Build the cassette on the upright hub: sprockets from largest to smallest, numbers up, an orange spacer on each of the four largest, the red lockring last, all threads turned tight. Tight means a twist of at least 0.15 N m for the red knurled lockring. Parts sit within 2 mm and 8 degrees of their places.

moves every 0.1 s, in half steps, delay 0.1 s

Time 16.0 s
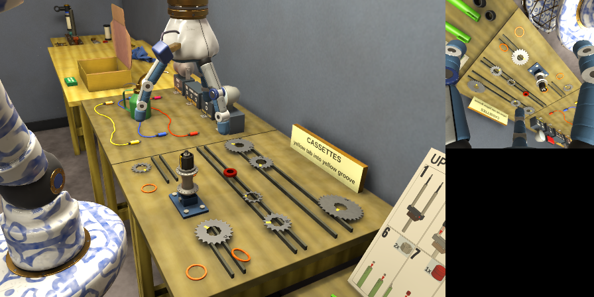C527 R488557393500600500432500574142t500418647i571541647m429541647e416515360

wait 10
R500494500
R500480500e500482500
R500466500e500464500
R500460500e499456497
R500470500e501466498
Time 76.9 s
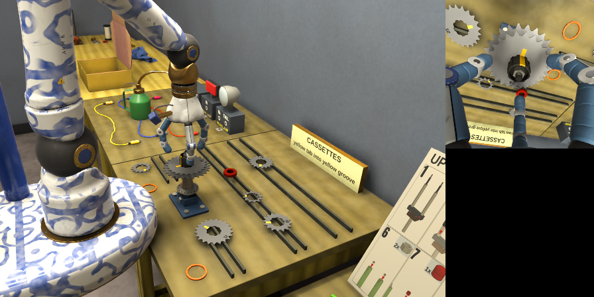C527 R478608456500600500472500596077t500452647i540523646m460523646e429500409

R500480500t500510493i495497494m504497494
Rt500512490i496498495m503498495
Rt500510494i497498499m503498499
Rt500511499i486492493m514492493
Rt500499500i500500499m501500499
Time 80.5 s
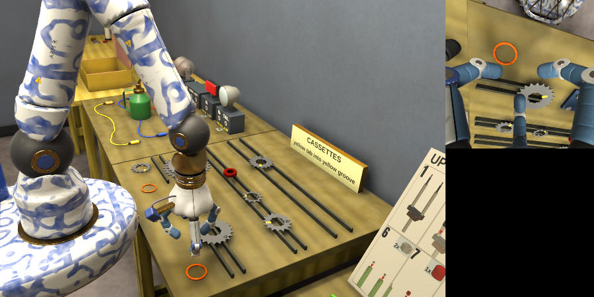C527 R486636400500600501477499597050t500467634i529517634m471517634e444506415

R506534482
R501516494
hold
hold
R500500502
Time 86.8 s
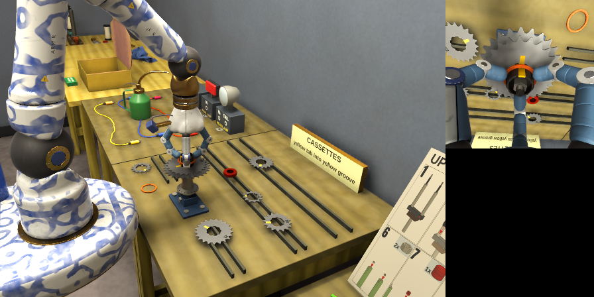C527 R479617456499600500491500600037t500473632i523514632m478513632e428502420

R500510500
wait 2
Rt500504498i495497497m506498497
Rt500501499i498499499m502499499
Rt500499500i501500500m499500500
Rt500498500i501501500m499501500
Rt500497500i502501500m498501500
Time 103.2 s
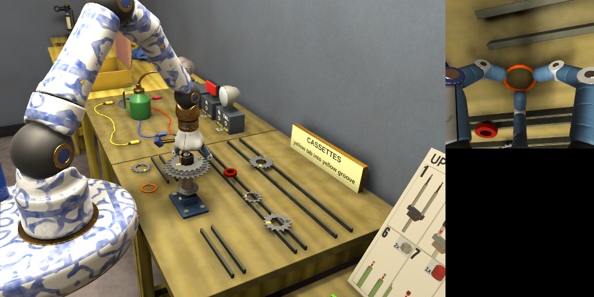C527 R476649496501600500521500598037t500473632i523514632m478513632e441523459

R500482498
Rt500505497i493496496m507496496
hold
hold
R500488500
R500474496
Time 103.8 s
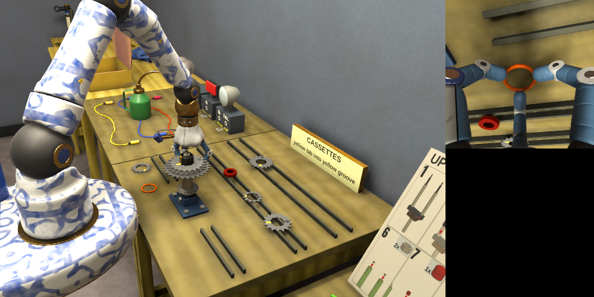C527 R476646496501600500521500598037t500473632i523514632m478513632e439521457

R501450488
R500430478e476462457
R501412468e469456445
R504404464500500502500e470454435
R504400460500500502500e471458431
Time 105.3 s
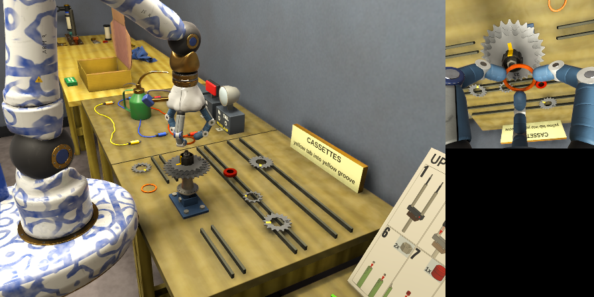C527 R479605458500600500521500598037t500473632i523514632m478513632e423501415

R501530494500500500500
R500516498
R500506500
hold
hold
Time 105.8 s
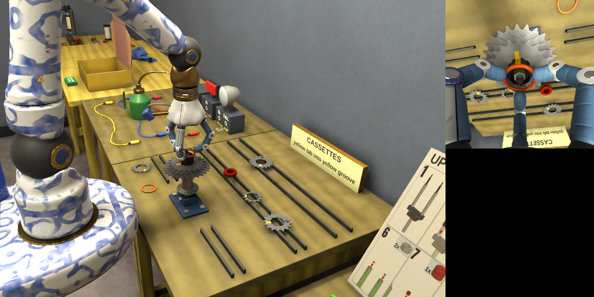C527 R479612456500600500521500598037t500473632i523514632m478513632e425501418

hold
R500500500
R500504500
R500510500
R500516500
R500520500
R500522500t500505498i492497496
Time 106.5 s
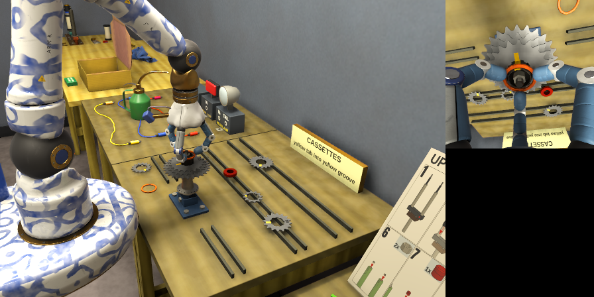C527 R479614456500600500521500598037t500473632i523514632m478513632e426502419

R500520500
R500514500
hold
hold
hold
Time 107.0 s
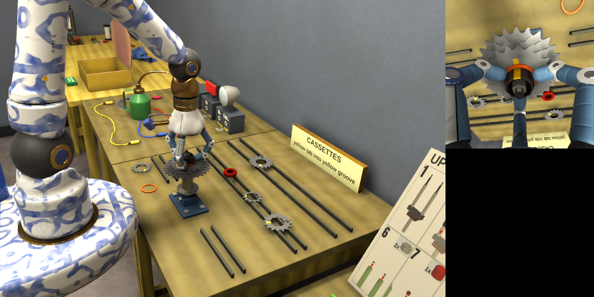C527 R479618456500600500521500598037t500473632i523514632m478513632e427502422

Rt500503499i496498498m504498498
Rt500500499i499500500m501500500
Rt500499500i501501500m499501500
Rt500498500i502501500m498501500
Rt500497500i503501500m497502500
Rt500495501i504502501m495503501
hold
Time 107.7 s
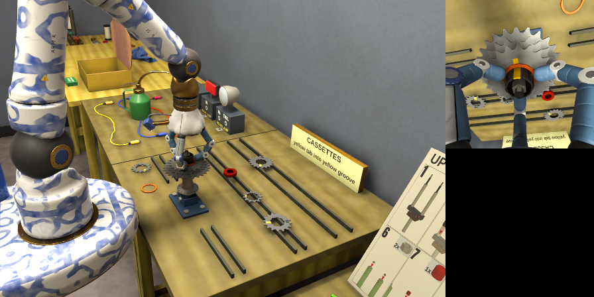C527 R479618456500600500521500598041t500471632i525514632m476514632e427502421

Rt500498501
R500492500t500497503i505503505m495503505
R500482500t500493509i509505511m491505511
R504462504498498500500t500488512i513507512m489506511
R513442511498496500500t500485509i514508508m485508508
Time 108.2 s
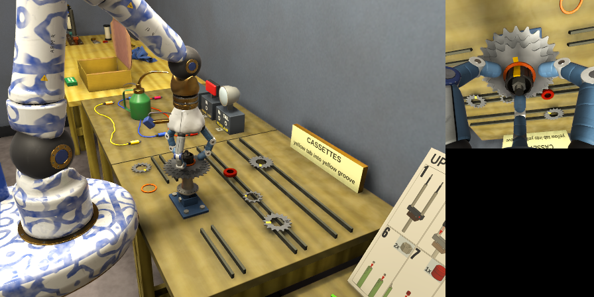C527 R479616456500600500521500598057t500464637i532518638m468519638e427502420

R531442531500490500500t500488505i510506504
R557466556500484500500t500493501
R573494574500478500500
R580514580500476500500t500498500
R577528576500476498500
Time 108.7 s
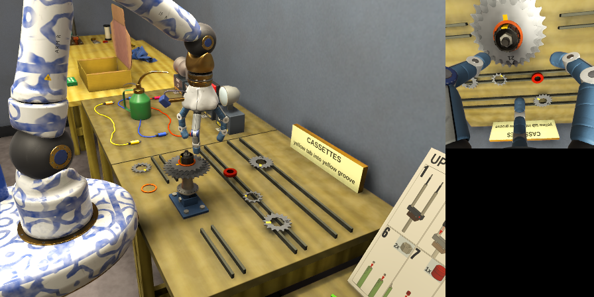C527 R489606467500600499510501600089t500448646i546527647m454527646e431504427

R575538574502480498500e558550580
R573546572502482498500
R573550572502480498500
R571552569502480498500
R571554569502480498500
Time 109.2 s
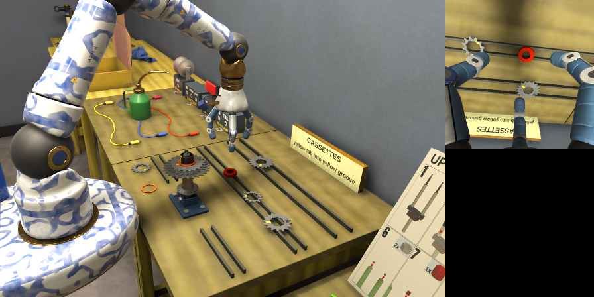C527 R508616486500600499491501600090t500447647i546527647m454527646e447518447

R571554571502480498500
R571554571502480498500
R568554567502480498500
R560552560502482498500
R546546543502486498500
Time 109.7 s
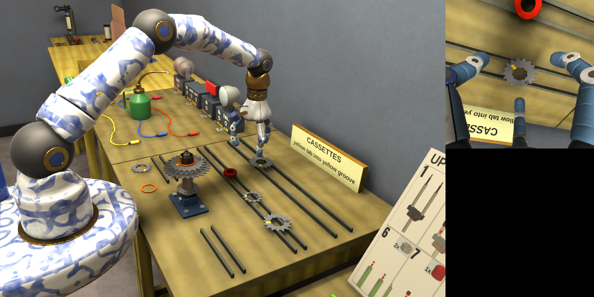C527 R526629504499600499473501596090t500447647i546527647m454527646e464541459

R526540525
R509526509
hold
hold
hold
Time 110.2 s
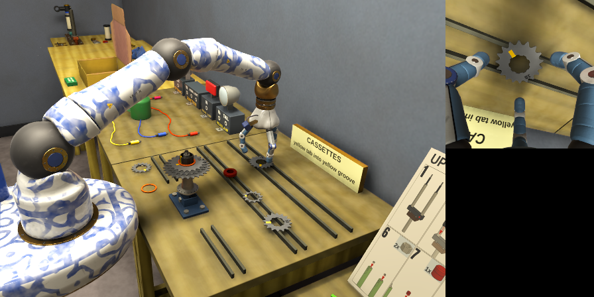C527 R532638511500600499467500594090t500447647i546527647m454527646e471554462

hold
R502512500t500501500i498499500m502499500
R502524500t500505500i494496500m507496500
R502534502t500501500i499499500m502499500
R502534500t500505500i494497500m506497500
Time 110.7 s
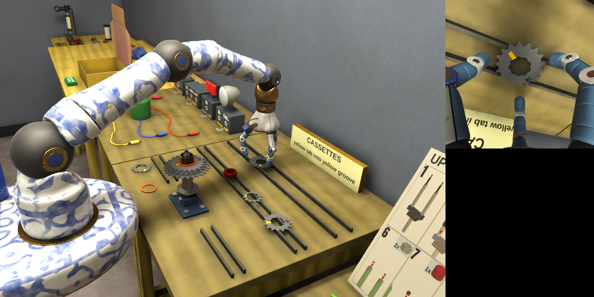C527 R533641511500600500467500594084t500449647i543525647m457525646e471555463

R500532500t500499500i501501500m498501500
R500522500m498501500
R500512500
hold
hold
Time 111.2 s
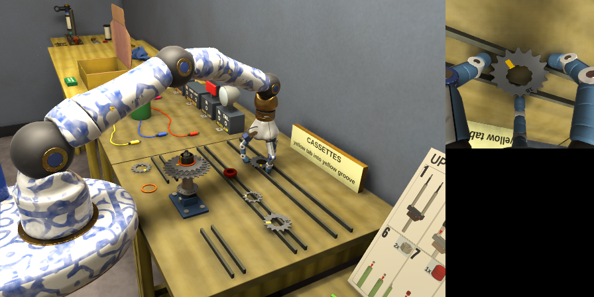C527 R533647511500600500467500594085t500449647i543525647m456525646e472558463

Rt500502500i499499500m501499500
Rt500504500i495497500m505497500
Rt500502500i498499500m502499500
Rt500502500i498499500m502499500
Rt500506499i494496499m506497499
hold
Ri494496499m506496499
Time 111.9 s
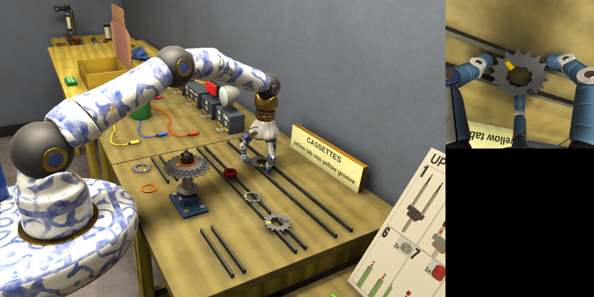C527 R533647511500600500467500594078t500453647i540523647m460523646e472558463

Rt500505500
hold
Rt500505500i494497499m505497500
hold
Rt500503499i493497498m503498499
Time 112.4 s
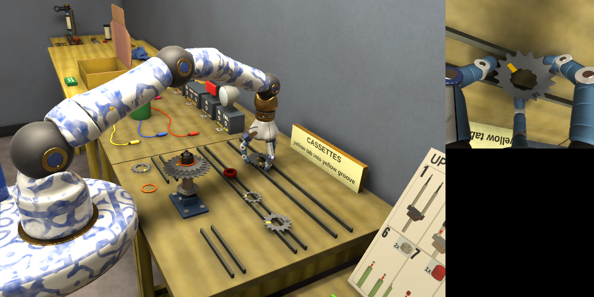C527 R533647511500600500467500594067t500458647i537521646m465520646e472558463

R500498500m503499499
R500488500
R500476500
R500468498i494499499
R500472498t500501499i497499499m502499499
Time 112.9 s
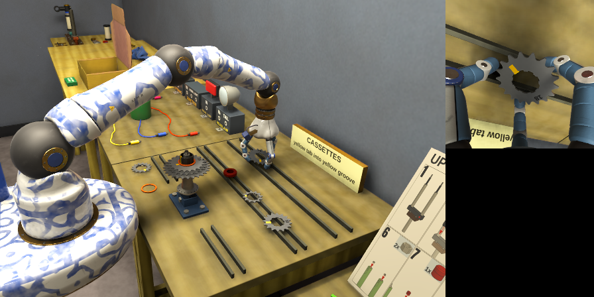C527 R533645511500600500467500594061t500461646i534519645m467519645e472557463

R500482500
hold
Rt500502499
hold
hold
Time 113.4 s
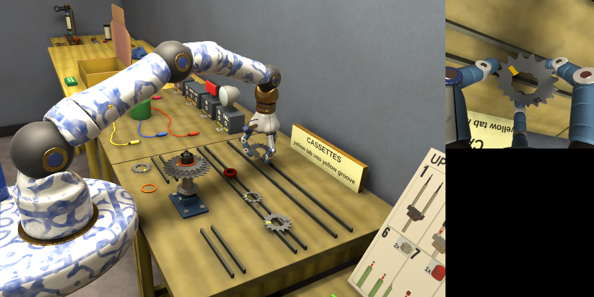C527 R533641511500600500467500594058t500461645i531519644m469518644e471555463

R500506500i499499499
R500512500m500499499
R500518498
R500522498
R500522500
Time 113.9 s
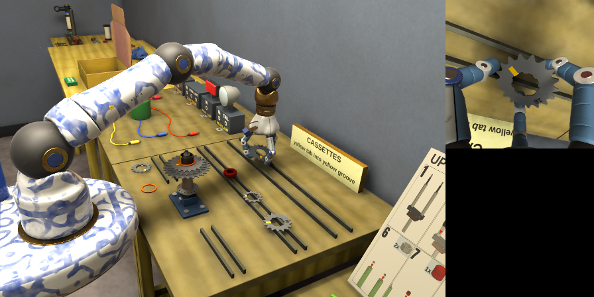C527 R533643511500600500467500594057t500462644i531518643m469518644e472557463

R498516500
Rt500501500
R500510498t500499501i501501502m500500501
Rt500498502i502501504m499501502
Rt500497502i503502505m498501503
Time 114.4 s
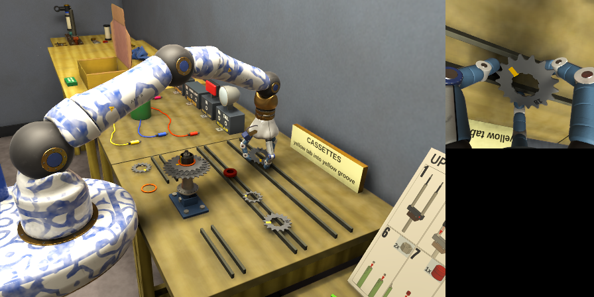C527 R533646511500600500467500594057t500462645i530518642m468518643e472558463

Rt500497501i504502505m498502503
R502510500t500494500i510505504m494504502
Rt500490500i518509504m490506501
Rt500491500i521512503m490506500
Rt500494500i524513503
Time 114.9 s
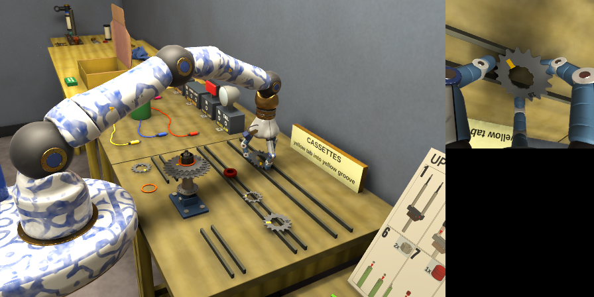C527 R533645511499600500467499594068t500454646i531518644m462522647e472558463

Rt500497500i526514502m496502499
Ri525513501m498501500
Ri501500500
Ri491495500
Ri489494500
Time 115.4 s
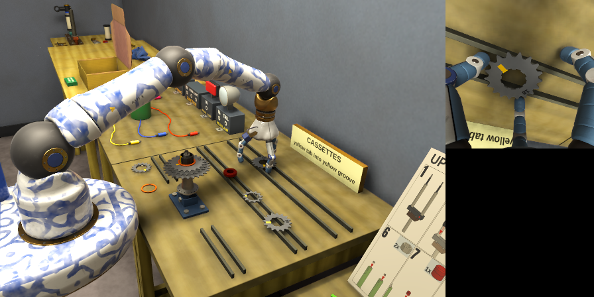C527 R533647511500600500467500594097t500448646i557532646m455526647e472558463

R500500500
hold
R500498500t500502500i498499500m501499500
R500492500i495497500m505498500
R500482500t500511499i484491498m516491498
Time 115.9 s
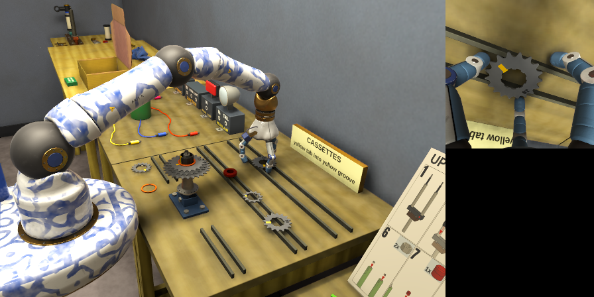C527 R533647511500600500467500594088t500448646i546526647m455526647e472558463

R500468500t500503500i496498500m504498500
R500460500t500498500i503502500m496502500e488482501
R500464498
R500476500
R500488500
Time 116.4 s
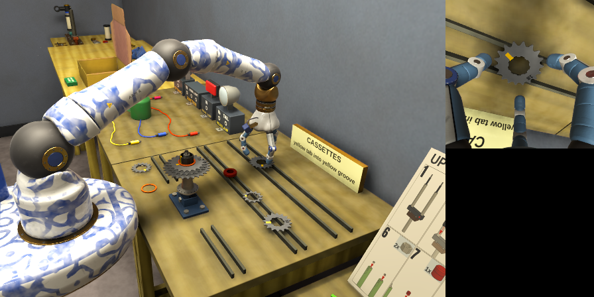C527 R533639511500600500467500594083t500450646i542524646m457525647e470555463

hold
hold
hold
R500510498
R500522498
R500530498
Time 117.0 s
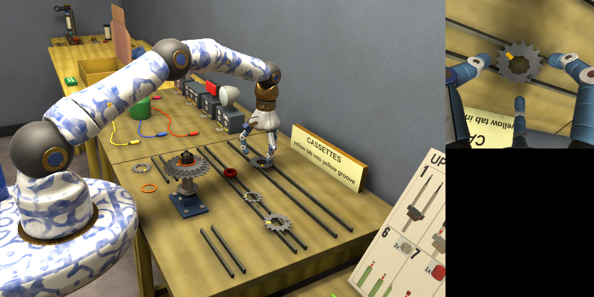C527 R533639510500600500467500594085t500449646i543525646m456526647e470554463

R500532500
R500528500502500500500
R500522500
R500512498
hold
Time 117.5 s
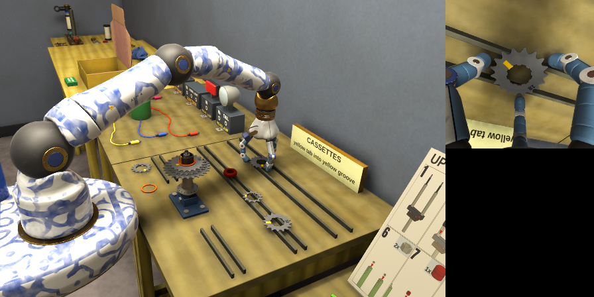C527 R533646510500600500467500594085t500449646i543525646m456526647e471557464

hold
Rt500502500i499499500m502499500
Rt500504500i495497500m505497500
Rt500502500i498499500m502499500
Rt500502500i497498500m503498500
Rt500505500i495497500m505497500
Rt500501500i499500500m501499500
Rt500504500i495497500m505497500
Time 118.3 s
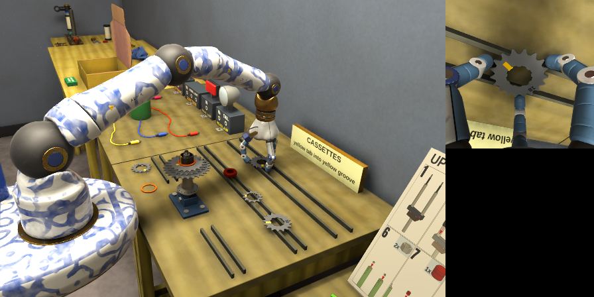C527 R533646510500600501467499594076t500453646i539523646m461523647e472557464

Ri494497499m505497499
Rt500505499i494496499m506496499
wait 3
R500498500t500505500
R500488500
R500476500
R500470500
R500472500
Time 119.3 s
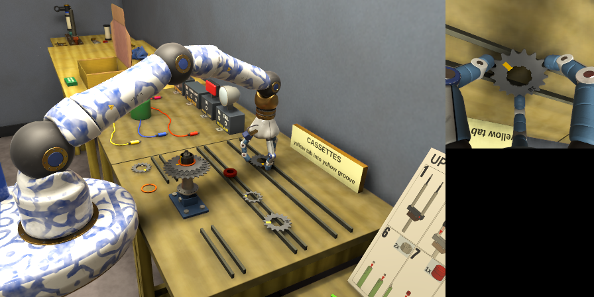C527 R533644510500600501467499594074t500454647i539522646m461522647e471556463

R498482500
hold
hold
hold
R498488496
R493474491500504500500
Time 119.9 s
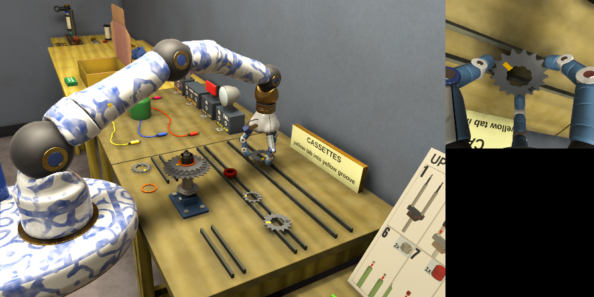C527 R533640510500600501467499594074t500454647i539522646m461522647e471554463

R476456476500514500500
R458446460498524500500
R443438444498532500500
R436436435500538500500
R432434433500538502500
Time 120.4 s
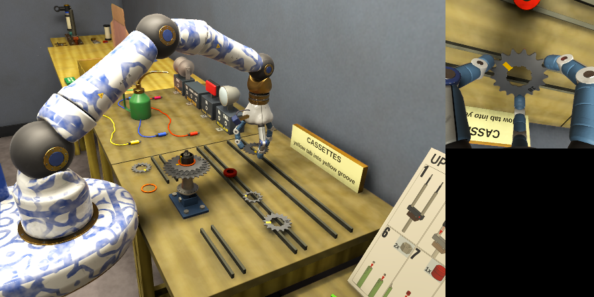C527 R525629503501600500482500598074t500454647i539522646m461522647e463538459

R432434433498538502500
R432434435498540502500
R432436435498540502500e429434451
R431436431498538502500e429440445
R431440431498536502500
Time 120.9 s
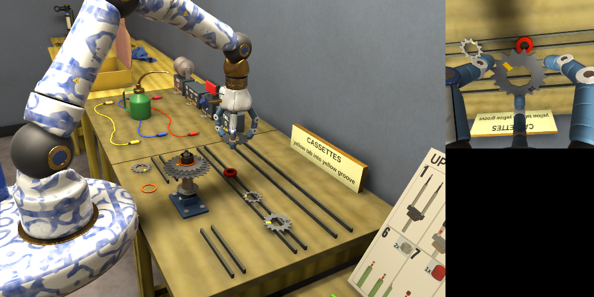C527 R508613486501600501517499599074t500454647i539522646m461522647e445516446

R432448433498536504500
R434460435498536504500
R438474440498538502500
R441484442498538502500
R445498444498538502500
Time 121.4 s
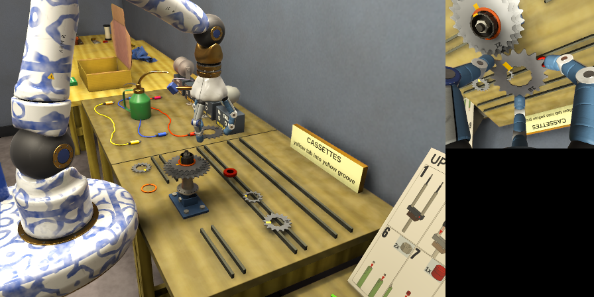C527 R491601468501600500548499588074t500454647i539522646m461522647e429504427

R449512449498536502500
R460528460498526502500m506498499
R473538473500514500500
R487540487
R496532496
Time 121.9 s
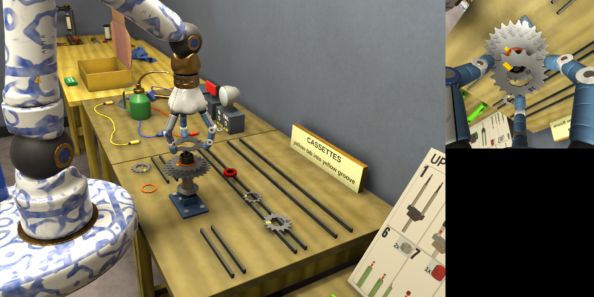C527 R479606457500600500569500573074t500454647i539522646m462523647e423501415

R500518500
R500506500
hold
hold
R500500500500502502500
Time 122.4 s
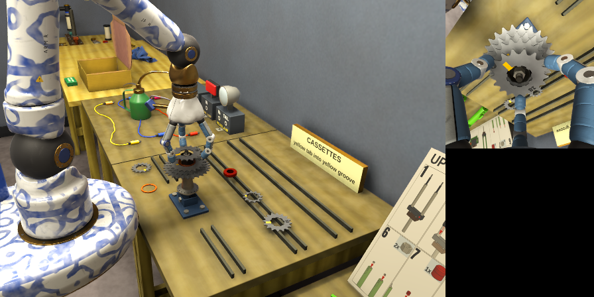C527 R479610456500600500569500573074t500454647i539522646m462523647e424501417

R500502500i494497499m505496499
R500506500500502500500
R500508500
R500510500
R500512498
